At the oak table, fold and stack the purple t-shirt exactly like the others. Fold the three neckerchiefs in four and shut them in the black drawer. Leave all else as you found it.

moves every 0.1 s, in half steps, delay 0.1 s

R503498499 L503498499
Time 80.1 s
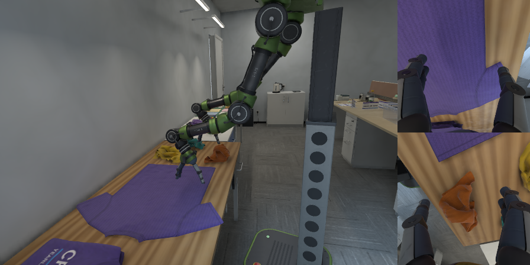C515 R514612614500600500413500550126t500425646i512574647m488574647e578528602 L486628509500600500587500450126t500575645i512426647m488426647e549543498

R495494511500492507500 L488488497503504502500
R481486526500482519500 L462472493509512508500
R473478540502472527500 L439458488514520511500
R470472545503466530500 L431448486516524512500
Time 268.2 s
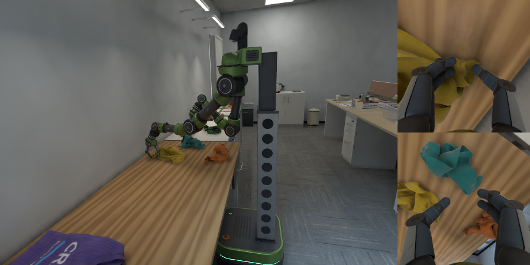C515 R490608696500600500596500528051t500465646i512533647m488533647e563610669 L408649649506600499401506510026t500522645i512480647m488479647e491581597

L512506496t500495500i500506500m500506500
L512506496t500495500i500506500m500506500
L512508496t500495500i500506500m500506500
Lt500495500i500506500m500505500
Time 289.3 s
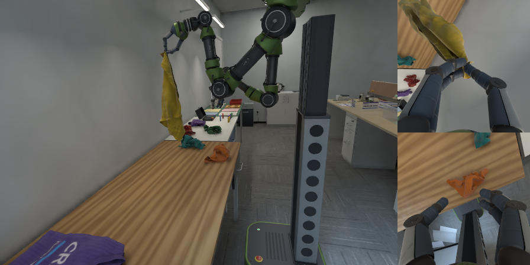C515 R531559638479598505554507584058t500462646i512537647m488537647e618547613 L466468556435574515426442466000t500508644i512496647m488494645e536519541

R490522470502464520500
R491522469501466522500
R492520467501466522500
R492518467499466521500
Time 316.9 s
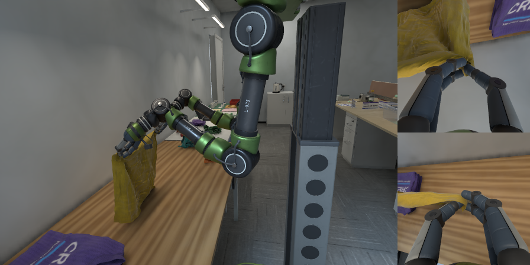C515 R447571535435576493509517598000t500496645i512504647m488502646e560566525 L428571455438576522452486413000t500507644i512496647m488495644e539567417

R556550485501500494500 L556552485498502492500
R556552485503500492500 L555550487498500492500
R556550485503500492500 L556550485498500492500
R556550485501500491500 L556550485498500492500
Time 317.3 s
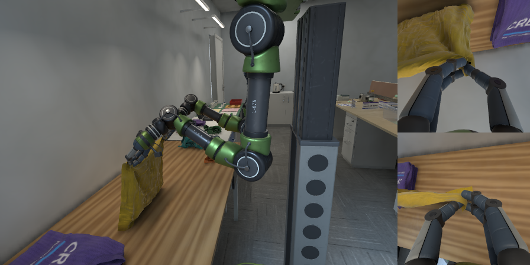C515 R457580533438578493510516598000t500496645i512504647m488502646e569567521 L437580453442579521451487414000t500507644i512496647m488495644e548567412

R556550485500500493500 L556550485498500492500
R556550485500500493500 L555550487498502492500
R555550487500500493500 L555550487499502490500
R557550488501500491500 L556552485499502490500
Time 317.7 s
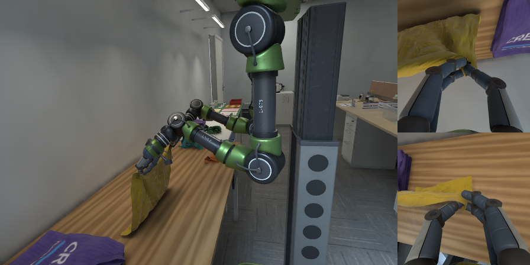C515 R466589531442581493510515598000t500496645i512504647m488502646e578567517 L446589451446582520450489414000t500507644i512496647m488495644e555567407

R556550485 L556552485498500492500
R556550485503500492500 L556552485496500491500
R556550485503500492500 L556550485496500491500
R556550485501500491500 L556550485498500492500
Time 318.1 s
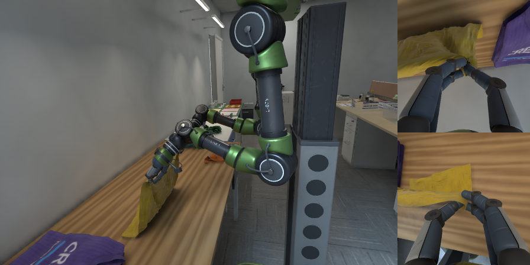C515 R475598528445583494511514598000t500496645i512504647m488502646e587566513 L456598448451585520449490414000t500507644i512496647m488495644e562566402

R556552485500500493500 L556550485498502492500
R556550485500500493500 L556550485498502492500
R557550488500500493500 L555550487498502492500
R557550488501500491500 L555550487498500492500
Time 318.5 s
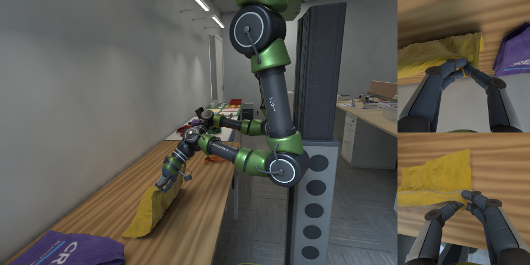C515 R485607526449586494511514598000t500496645i512504647m488502646e594564510 L465607446455587519448492415000t500507644i512496647m488495644e567564396

R555552487 L556552485498500492500
R555550487501500494500 L556550485498500492500
R556550485501500494500 L556550485498502492500
R556550485501500491500 L555550487498502492500
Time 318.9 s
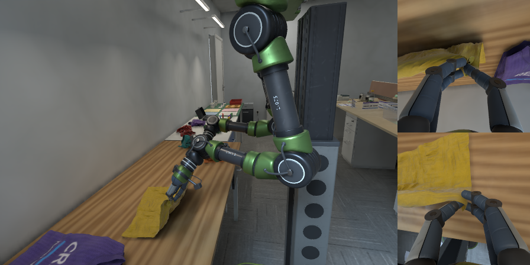C515 R494616524452588495512513598000t500496645i512504647m488502646e601562506 L475616443459589518448493415000t500507644i512496647m488495644e571562390

R556552485501500491500 L555552487499500490500
R552548488501500491500 L553552486499500490500
R539536491 L551548487498500492500
L537534490
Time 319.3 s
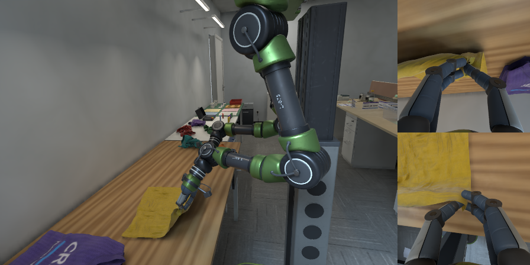C515 R503624521457590495512512599000t500496645i512504647m488502646e606560503 L484625441464592517447495415000t500507644i512496647m488495644e573560386

hold
hold
Li500518490
hold
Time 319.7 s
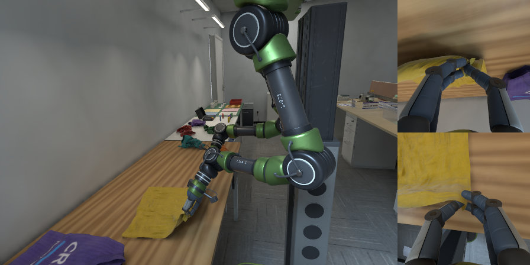C515 R505626521457590495512511599000t500496645i512504647m488502646e606560503 L488628440465592517447495415000t500507644i512496647m488495644e573559384

hold
hold
hold
L499500502
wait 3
R482484503501498503500 L487480502
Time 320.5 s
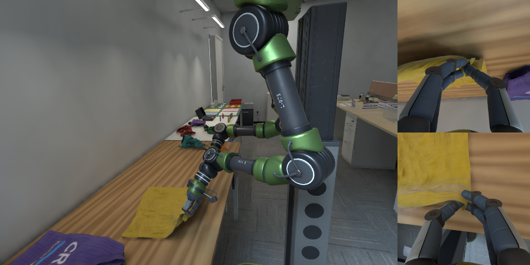C515 R505626521457590495512511599000t500496645i512504647m488502646e606560503 L487628440465592517447495415000t500507644i512496647m488495644e573559384

R464470506500496504500 L473462502
R448458508500494504500 L460448503
R444456507500494504500 L456448503
R441458508499494506500 L453452504
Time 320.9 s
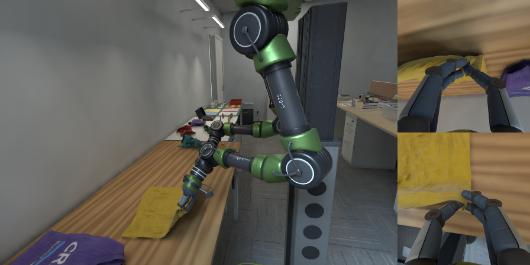C515 R498620522455589494509512599000t500496645i512504647m488502646e601562506 L482621441465592517447495415000t500507644i512496647m488495644e573560388

R439462507499494506500 L452456505
R436466508499494506500 L450460504
R435470509499492506500 L446464504
R433476510499492506500 L442470506
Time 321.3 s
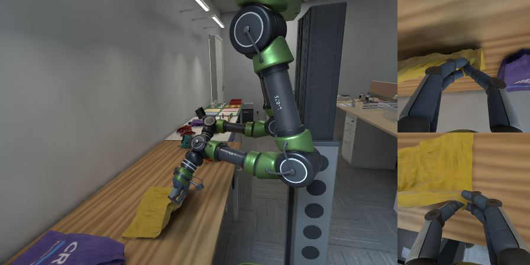C515 R487614523452587491505513599000t500496645i512504647m488502646e593565511 L473614442466592517447496415000t500507644i512496647m488495644e570563395

R433478510499494506500 L438476509
R430482511500494504500 L436482508
R430484511500494504500 L435484507
R430488511499492506500 L434486508
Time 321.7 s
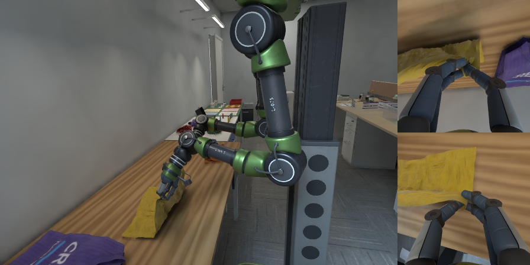C515 R474611525450586489501513599000t500496645i512504647m488502646e582567516 L462611443466592517447496415000t500507644i512496647m488495644e563565402

R434488508 L436488508
R454492506500496504500 L455492505
hold
hold
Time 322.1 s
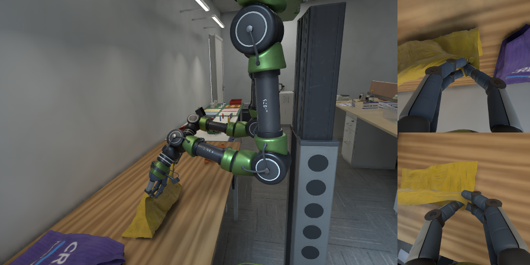C515 R465610526449585487498514599000t500496645i512504647m488503646e574567519 L453609444466592517447496415000t500507644i512496647m488495644e556567407

hold
R503496499
hold
hold
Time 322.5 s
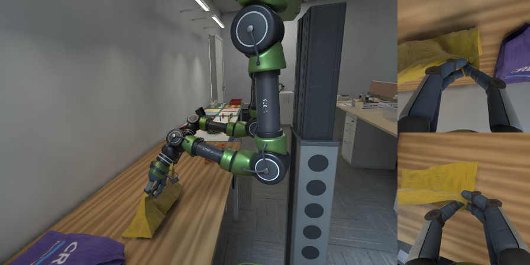C515 R465609526448585487498514599000t500496645i512504647m488503646e574567519 L453609444465592517447495415000t500507644i512496647m488495644e556567407

hold
R500500500
hold
L503498499500502500500
hold
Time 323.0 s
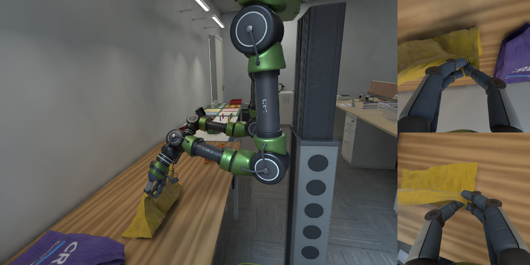C515 R465609526448585487498514599000t500496645i512504647m488503646e574567519 L453609444465592517447495415000t500507644i512496647m488495644e556567407

hold
hold
R506472501500502504500 L503478502501498506500
R510446504496502510500 L504456505504496509500
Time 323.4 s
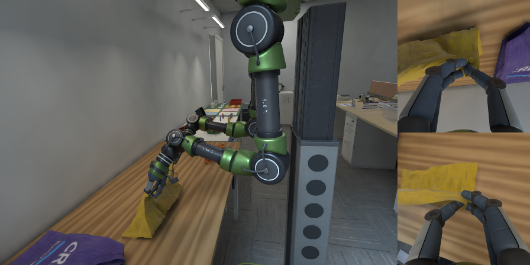C515 R465609527448584487498514599000t500496645i512504647m488503646e574567519 L453608444465592517447495416000t500507644i512496647m488495644e557567407

R514424504496504514500 L506440506503496514500
R516420505496504514500 L505436508505496515500
R514420504496504514500 L505436508504496517500
R514420504496504514500 L503434507506496518500
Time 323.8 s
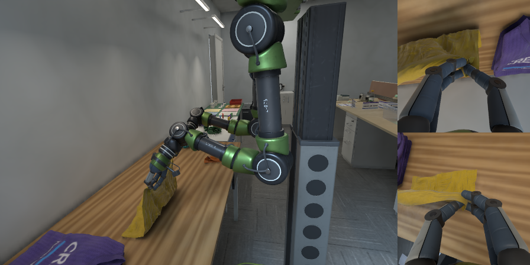C515 R467595527441580487499516599000t500496645i512504647m488503646e578567518 L454598446457588518449493414000t500507644i512496647m488495644e558566405

R513420506496504514500 L502436508506496518500
R514420504496504514500 L503436507504496517500
R514418504496506514500 L505436508505496515500
R514418504495506516500 L505434508505496515500
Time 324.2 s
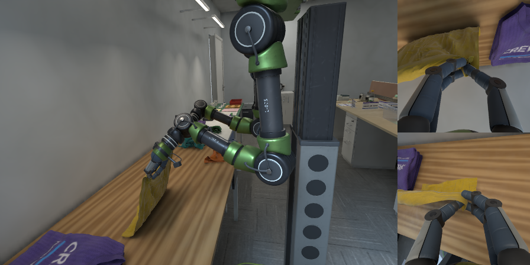C515 R469582528434574487500518598000t500496645i512504647m488503646e580567516 L454587447448583519452490413000t500507644i512496647m488495644e559566404

R514420504495504516500 L505434508504496517500
R514420504495504516500 L505436508504496517500
R514420504498504515500 L505436508504496517500
R514420504498504515500 L505436508506496518500
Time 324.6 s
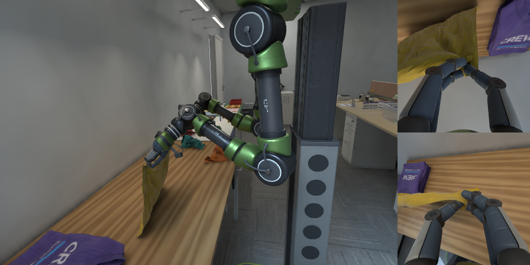C515 R471568529428568487501521598000t500496645i512504647m488503647e581567515 L454576449440577520455488411000t500507644i512496647m488495644e558566404

R514420504496506514500 L505434508506496518500
R514420504495506516500 L505436508504496517500
R514418504495506516500 L503436507504496517500
R512424503496504514500 L503440507505496515500
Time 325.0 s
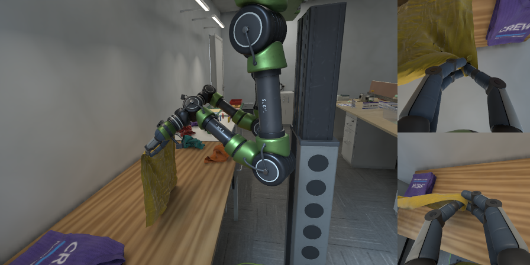C515 R473554530422561488503523597000t500496645i512504647m488503647e581567515 L454565450432571521459487410000t500507644i512496647m488495644e557566404

R510446504498502511500 L502456504
hold
R503490499 L503492499501500503500
hold
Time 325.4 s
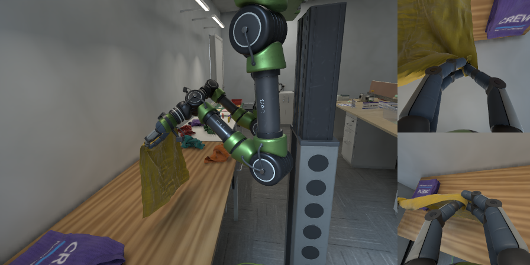C515 R473548530419558488502524597000t500496645i512504647m488503647e580567515 L454559451429567521460486409000t500507644i512496647m488495644e556567404

hold
hold
hold
hold
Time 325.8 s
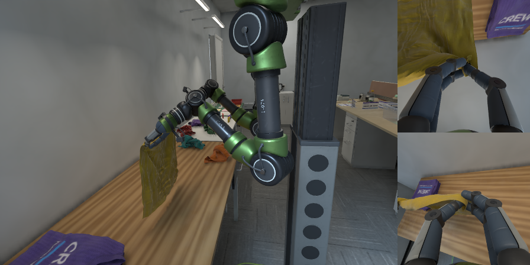C515 R473547530419557488502524597000t500496645i512504647m488503647e580567515 L454559451429567521460486409000t500507644i512496647m488495644e556567404

R504498500
R506498499
hold
hold
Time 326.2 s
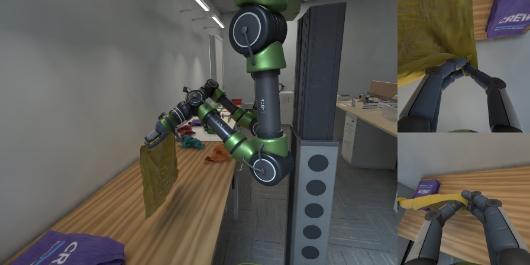C515 R474547530419557488502524597000t500496645i512504647m488503647e580567515 L454559451429567521460486409000t500507644i512496647m488495644e556567404

hold
hold
hold
hold
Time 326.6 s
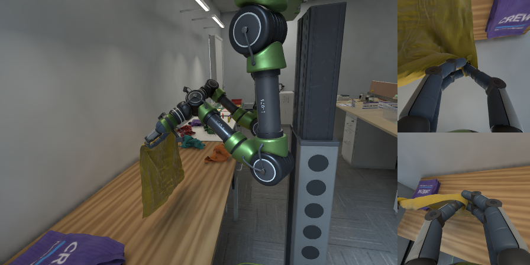C515 R474547530419557488502524597000t500496645i512504647m488503647e580567515 L454559451429567521460486409000t500507644i512496647m488495644e556567404

hold
hold
hold
hold
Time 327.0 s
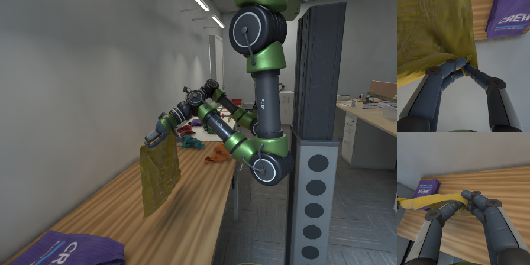C515 R474547530419557488502524597000t500496645i512504647m488503647e580567515 L454559451429567521460486409000t500507644i512496647m488495644e556567404

hold
hold
hold
hold
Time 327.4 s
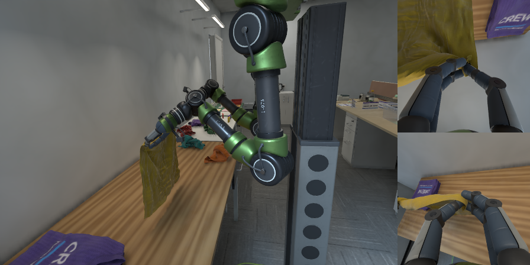C515 R474547530419557488502524597000t500496645i512504647m488503647e580567515 L454559451429567521460486409000t500507644i512496647m488495644e556567404

hold
hold
hold
hold
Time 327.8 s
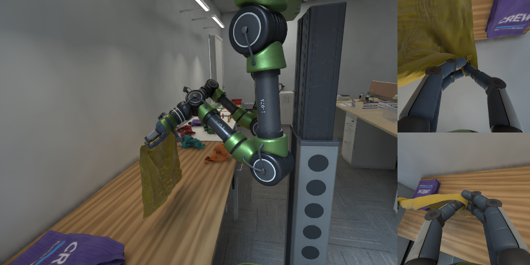C515 R474547530419557488502524597000t500496645i512504647m488503647e580567515 L454559451429567521460486409000t500507644i512496647m488495644e556567404

hold
R500500500 L501500498
R491506504 L490506501
R480514506500502500500 L479514503
